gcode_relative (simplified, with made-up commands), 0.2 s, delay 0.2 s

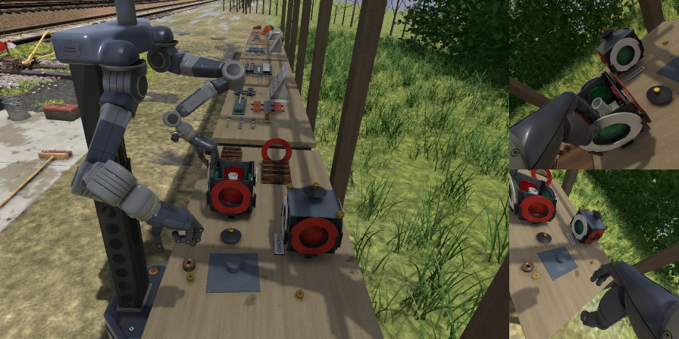R 295 -572 302, 0 0 -100, 87 50 0, 58, tips 15 10 124, 24 83 125, 6 83 125, -10 40 66, -21 39 59. L 292 3 206, 15 0 -99, -99 0 -15, 0, tips 15 -42 123, 24 -52 126, 6 -52 125, -10 -43 56, -22 -41 51. Base. Camera 468 -1160 841, 1 87 -48, 100 2 5

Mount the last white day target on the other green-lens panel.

T1 G91 G1 X0.0 Y0.0 Z0.0 A0.0 B0.0 C0.0 S57.2
T2 G91 G1 X-0.1 Y-0.1 Z-2.5 A-0.2 B0.0 C0.0 S0.0
